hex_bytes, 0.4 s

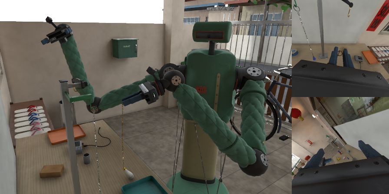R -426 47 1009, 16 9 -98, -91 40 -11, 110. L -77 278 759, -91 35 -21, -23 0 97, 17. Camera 647, 0 32 95, 100 -1 0

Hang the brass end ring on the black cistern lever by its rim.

80080080080080080000084D7DA7BD8108227E9E88
